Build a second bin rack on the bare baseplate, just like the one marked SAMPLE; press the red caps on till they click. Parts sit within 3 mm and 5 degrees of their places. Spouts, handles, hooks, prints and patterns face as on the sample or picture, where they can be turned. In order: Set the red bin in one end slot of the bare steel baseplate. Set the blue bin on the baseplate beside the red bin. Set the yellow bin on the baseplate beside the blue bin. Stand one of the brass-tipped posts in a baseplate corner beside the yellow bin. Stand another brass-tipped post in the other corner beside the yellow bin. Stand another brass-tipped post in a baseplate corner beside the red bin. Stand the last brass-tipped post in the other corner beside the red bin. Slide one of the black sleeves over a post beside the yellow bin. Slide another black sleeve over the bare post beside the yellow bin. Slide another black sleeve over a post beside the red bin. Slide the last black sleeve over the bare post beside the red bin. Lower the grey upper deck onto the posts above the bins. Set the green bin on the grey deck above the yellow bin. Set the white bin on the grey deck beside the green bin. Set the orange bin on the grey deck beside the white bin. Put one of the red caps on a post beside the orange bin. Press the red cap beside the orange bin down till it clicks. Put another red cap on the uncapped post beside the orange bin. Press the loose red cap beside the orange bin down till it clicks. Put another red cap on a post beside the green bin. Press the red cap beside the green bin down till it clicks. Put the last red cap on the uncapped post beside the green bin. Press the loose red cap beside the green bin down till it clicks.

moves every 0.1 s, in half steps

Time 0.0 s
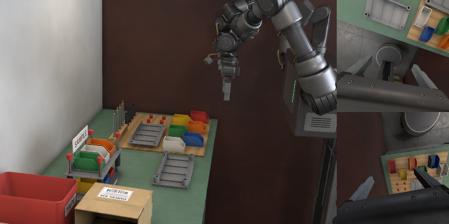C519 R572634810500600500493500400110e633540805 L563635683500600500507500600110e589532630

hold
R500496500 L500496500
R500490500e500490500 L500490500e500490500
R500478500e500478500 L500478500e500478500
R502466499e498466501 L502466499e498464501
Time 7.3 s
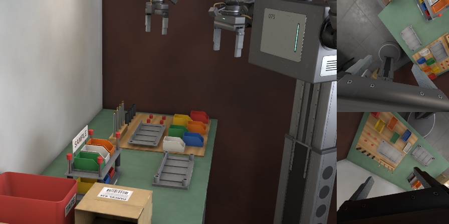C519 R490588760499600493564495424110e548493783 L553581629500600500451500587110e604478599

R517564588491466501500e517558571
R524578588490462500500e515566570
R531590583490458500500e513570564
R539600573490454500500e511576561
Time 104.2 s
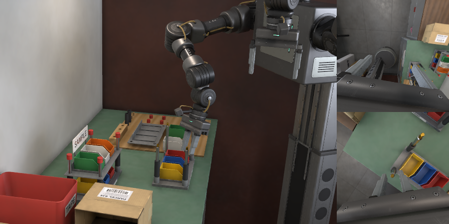C519 R525674635478596483437499578033e512577693 L576581557500600500405500533110e635503536

R478424535502508499500e475436530
R456456570502514499500e466454563
R440486595502520499500
R435506603501522497500
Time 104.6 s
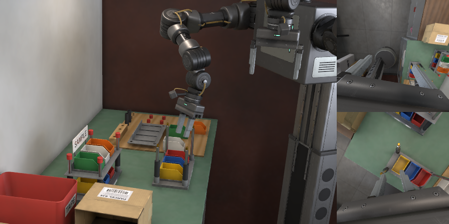C519 R518663647477596485444499583038e506568704 L577581556500600500405500533110e635503536

R437518605501522497500
R438520604501520497500
R441520602502520499500
R441520602502522499500e489502600
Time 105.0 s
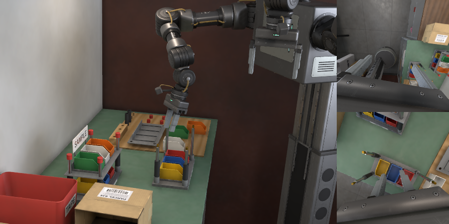C519 R506667668477597489457500590038e502570725 L576581557500600500405500533110e634503536

R443520603500522500500e495500601
R444518605500522500500
R444518609501522497500
R447520610501522497500
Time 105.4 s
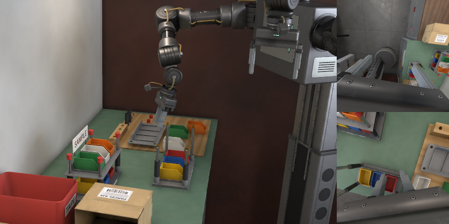C519 R495671689476597493471500596038e503570745 L576581557500600500405500533110e635503536

R449520609500522500500
R452520609500522500500e519498587
R452518606501522497500e522498580
R453518608501522497500e525500578
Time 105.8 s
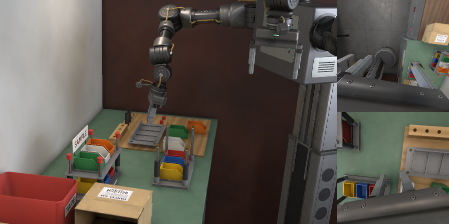C519 R485675711477597496486500599038e507570763 L576581557500600500405500533110e635503536

R454520610502522499500e527504574
R456520611500520500500e527504564
R458518612500522500500e529502563
R459518613499522498500e527504552
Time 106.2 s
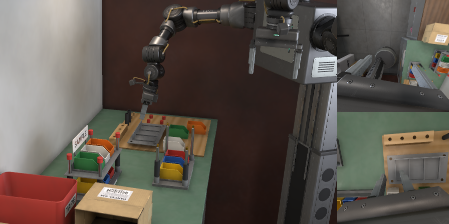C519 R477679734477597500501500600038e513571777 L576581557500600500405500533110e635503536

R463520611501522497500
R463518611500522500500
R464518613500522500500
R465518614500522500500
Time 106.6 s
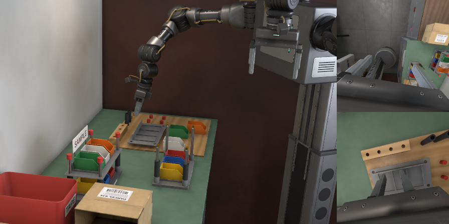C519 R470683756479598503516500599038e518573785 L576581557500600500405500533110e635503536

R468520615501522497500
R469520614501520497500
R469518614500520500500
R472518614500522500500e502520499
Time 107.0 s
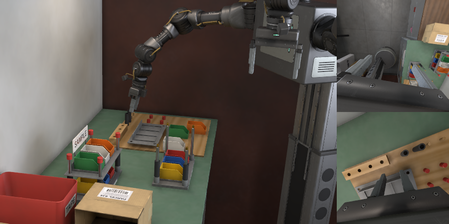C519 R464687779481598506531500595038e521576788 L576581557500600500405500533110e635503536

R473518616502522499500
R473516609502520499500
R480514587500516500500
R486510564500512500500
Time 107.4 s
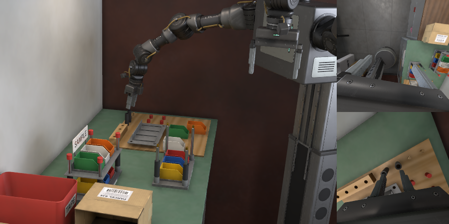C519 R459690801483598508543500590038e520583785 L576581557500600500405500533110e635503536

R491506533
hold
hold
hold
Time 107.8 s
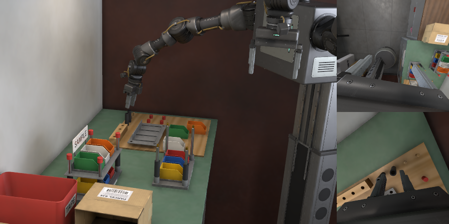C519 R458691805483598509546500589038e520586783 L576581557500600500405500533110e635503536

hold
R500516500
R500530500500502500500
R502538499
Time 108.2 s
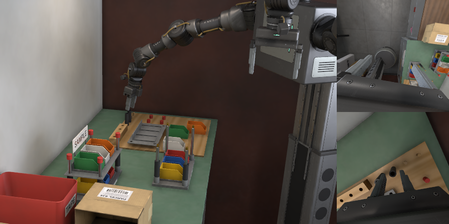C519 R458695805483598509546500589038e519589781 L576581557500600500405500533110e635503536

R500532500
R500520500
R500508500
hold
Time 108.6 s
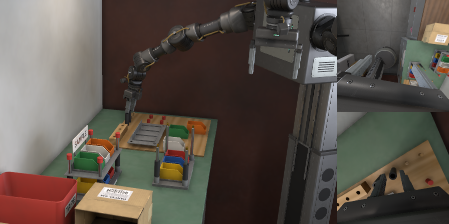C519 R458698805483598509546500589038e519594777 L576581557500600500405500533110e635503536

R503500501500500500463
hold
R500500500
hold
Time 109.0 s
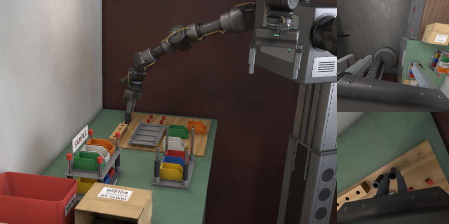C519 R458698805483598509546500589019e520594777 L576581557500600500405500533110e635503536

hold
R500500500
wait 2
R500480500
R500458500
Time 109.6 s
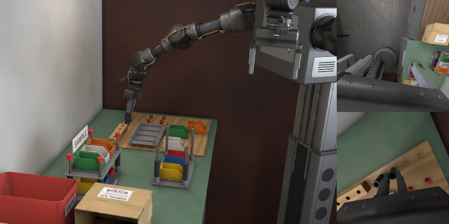C519 R458696805483598509546500589019e519593778 L576581557500600500405500533110e635503536

R500428500
R504412492500498500500
R516406470500494500500
R529416441500490500500
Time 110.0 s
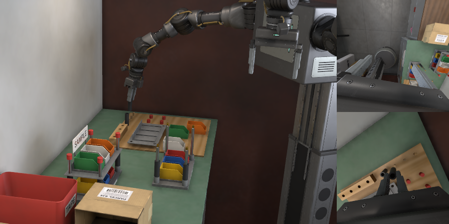C519 R460679801482598509544500590019e522576790 L576581557500600500405500533110e634503536

R539436417499488498500
R546454405499486498500e519454531
R549466395499482498500e514466520
R551474394499482498500e507476510
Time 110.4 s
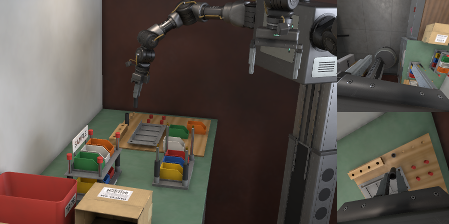C519 R469670782482598507534500594019e526566797 L576581557500600500405500533110e634503536

R551478394499484498500e496482498
R551476391500484500500e490486490
R551476394500482500500
R551476394499482498500
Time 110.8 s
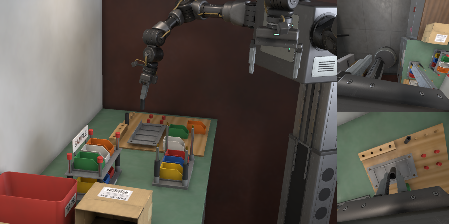C519 R478665761481598505523500597019e525563796 L576581557500600500405500533110e634503536

R552478396499484498500
R550476393499484498500
R550476393500482500500e462490449
R550476393500482500500e455482436
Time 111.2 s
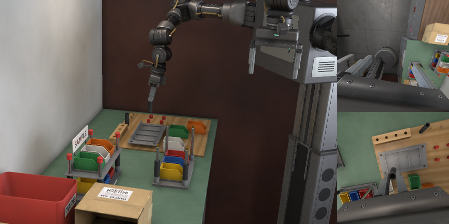C519 R488661739480598502511500599019e519562789 L576581557500600500405500533110e634503536

R550476397502484499500e453484428
R552474396501484497500e457488420
R551476394499484498500e457488413
R551478394500482500500
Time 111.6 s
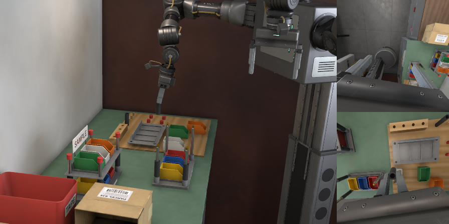C519 R498656718481598500500500600019e510559774 L576581557500600500405500533110e634503536

R549478395500482500500
R548482401499484498500
R540494421499488498500
R528506446500492500500
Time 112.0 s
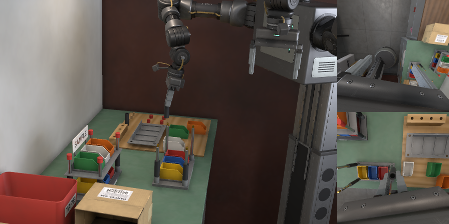C519 R506653700481598498490500599019e504557754 L576581556500600500405500533110e634503536

R513508474500496500500
R504504492
hold
hold
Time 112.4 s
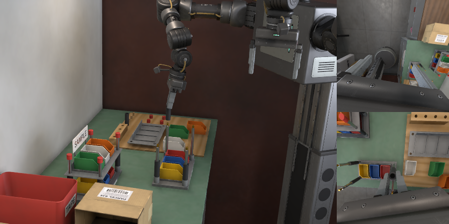C519 R507654698481598498489500599019e503558750 L576581557500600500405500533110e635503536

hold
R500512500
R500526500
R498540501
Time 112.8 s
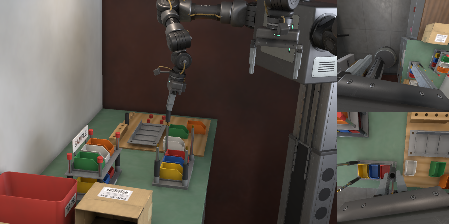C519 R507657698481598498489500599019e503560750 L576581556500600500405500533110e635503536

R498546501
R498560501e501540494
R502576499e503552491
R503590501e507566493
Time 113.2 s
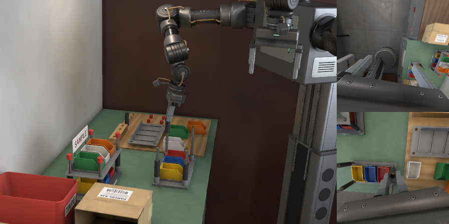C519 R507671698481598498489499599019e503569748 L576581557500600500405500533110e635503536

R500592500e509568496
R500590500e511564495
R500582500
R501562502
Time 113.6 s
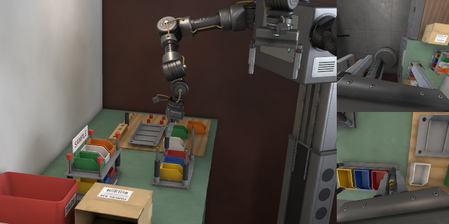C519 R507688698481598499489499599019e505582747 L576581557500600500405500533110e635503536

R501538502
R500516500
hold
hold
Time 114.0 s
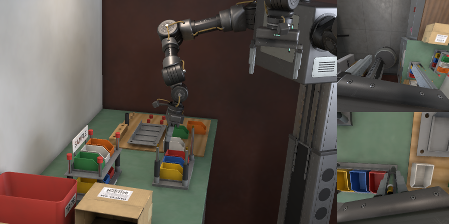C519 R507691698481598498489500599019e506585747 L576581557500600500405500533110e635503536

hold
R500502500500500500513
hold
hold
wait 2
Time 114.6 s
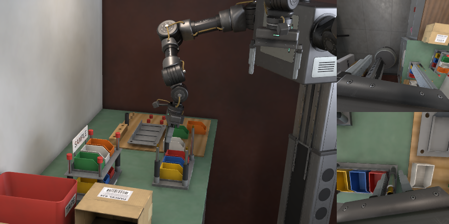C519 R507692698481598498489500599032e506586747 L576581557500600500405500533110e635503536

hold
R500478500
R500454500
R499428498
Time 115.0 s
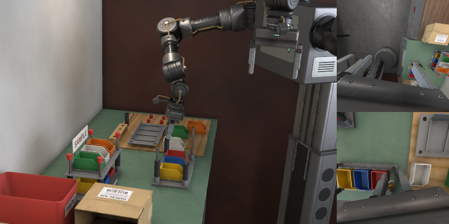C519 R507686698481598498489500599032e505583747 L576581557500600500405500533110e635503536

R500412500
R500398500e486424507
R498400508500500500506e490422514
R491430543502502499500e501444550
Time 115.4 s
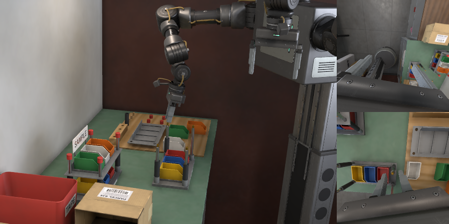C519 R507667699480598498489500599036e503569749 L576581556500600500405500533110e635503536

R479466583e517468588
R473502609501504497500e531492615
R466520616499504496500e541504622
R463532616499504496500e547510613
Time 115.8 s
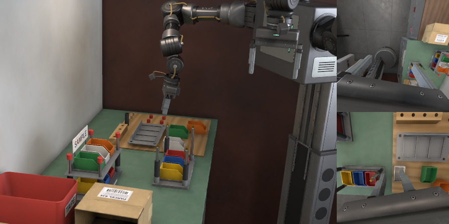C519 R502667720483599499491500600038e509566770 L576581557500600500405500533110e635503536

R460534611501504497500e548510601
R458532605502504499500e545508583
R453530604501504497500e545508571
R447530603499504498500e540506557
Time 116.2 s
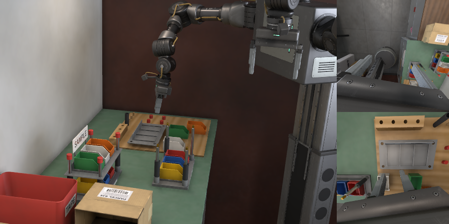C519 R493673741485599499494500600038e518568787 L576581556500600500405500533110e635503536

R444532602499504498500e531506542
R441534602501504497500e523508530
R436532598e514510517
R434530594502504499500e506512505
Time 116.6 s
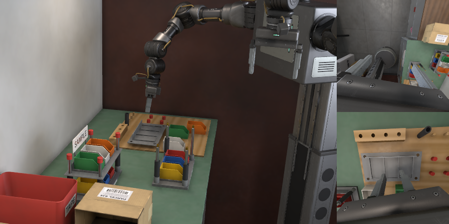C519 R481680761487599499496500600038e523569793 L576581557500600500405500533110e635503536

R432530591502504499500e497516492
R429530591501504497500e488522479
R428532589501504497500e482532467
R423530585500504500500e475540454
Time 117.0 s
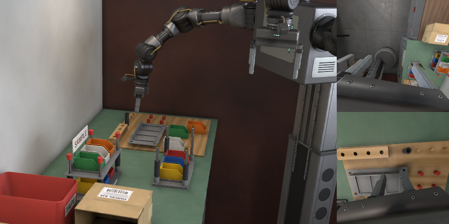C519 R468686780489599500499500600038e521574790 L576581557500600500405500533110e635503536

R425530581502504499500
R438524565502504499500
R456516542
R477508523
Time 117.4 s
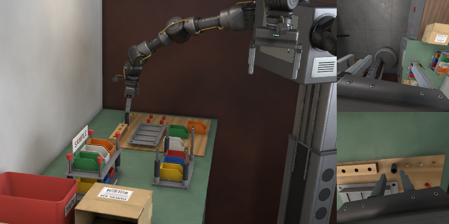C519 R456691792490599500501500600038e516585777 L576581557500600500405500533110e635503536

hold
hold
hold
hold
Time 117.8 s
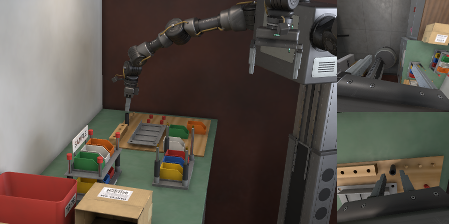C519 R456691792489599500501500600038e516587776 L576581557500600500405500533110e635503536

R499516498
R499530498
R502538499e503556462
R500534500e507556461
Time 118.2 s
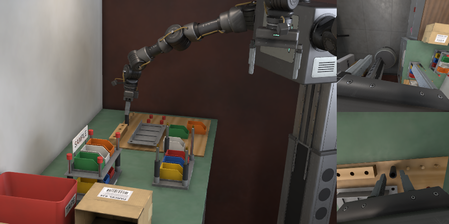C519 R456696792489599500501500600038e516593771 L576581557500600500405500533110e635503536

R503522501e505538472
R500508500500500500500e502514489
hold
R500500500500500500462
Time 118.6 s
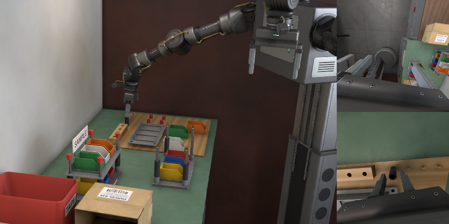C519 R456698792490599500501500600038e516598768 L576581557500600500405500533110e635503536

hold
hold
hold
hold
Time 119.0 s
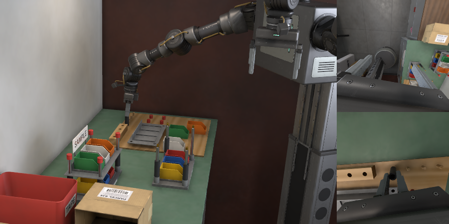C519 R456698792489599500501500600020e516598768 L576581557500600500405500533110e635503536

hold
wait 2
R501482502
R500460500
R502432499
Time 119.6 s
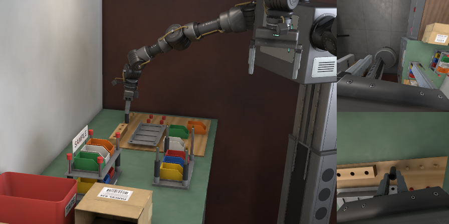C519 R456694792489599500501500600020e516592772 L576581557500600500405500533110e635503536

R509420492499498498500
R529422468499488498500
R548436440499478498500
R564450421500472500500
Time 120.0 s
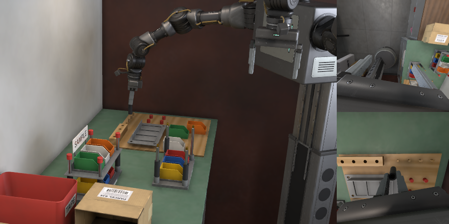C519 R462679784489599499492500600020e519575787 L576581557500600500405500533110e634503536

R570462415500470500500
R572470411499470498500
R571474409499470498500e516474523
R570476412499470498500e509476513
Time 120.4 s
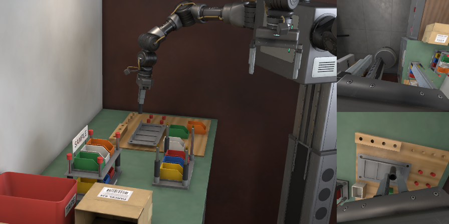C519 R476673767489599497471499596020e525568795 L576581557500600500405500533110e635503536

R572476414499470498500
R572476414499470498500
R572476411499468498500
R572474411499468498500
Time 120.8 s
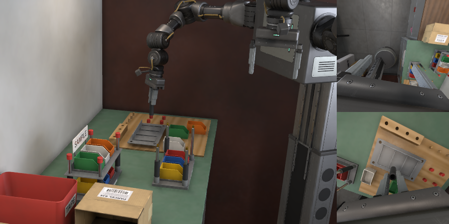C519 R490668749490599495452500587020e525565796 L576581557500600500405500533110e634503536

R570474412499470498500
R570474415500470500500e473488465
R570474415502470499500
R570474415502470499500
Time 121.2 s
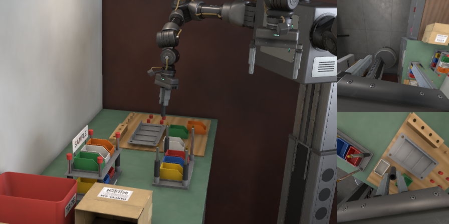C519 R503662732491599493434499575020e520563790 L576581557500600500405500533110e634503536

R572474414499470498500
R572474414499470498500
R572474414499470498500e455486414
R572474414500470500500e454486398
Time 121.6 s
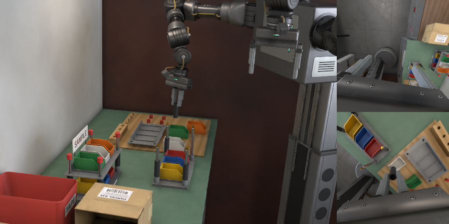C519 R517657714493599491420500560020e511562776 L576581557500600500405500533110e634503536

R570474412500470500500e454486388
R570478412502470499500
R567480417500470500500
R554494438500478500500
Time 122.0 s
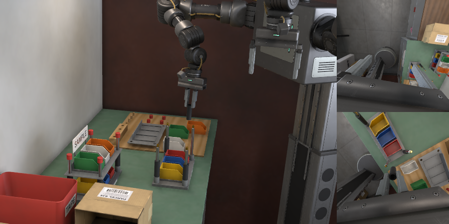C519 R531653697495599491409499542020e503559752 L576581556500600500405500533110e635503536

R538502457499484498500
R520506479
hold
hold
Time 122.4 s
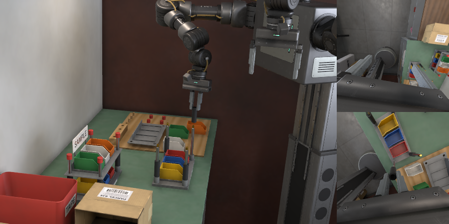C519 R534654693496599490408500538020e502561743 L576581557500600500405500533110e635503536

hold
hold
R500514500
R498528501
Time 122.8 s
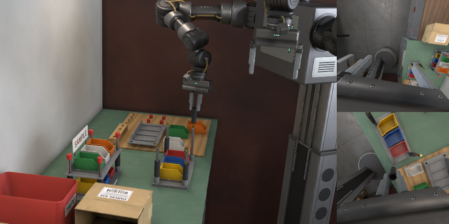C519 R534656693496599490408500538020e502561743 L576581556500600500405500533110e635503536

R499540503
R498544501
R500560500e504548502
R500576500
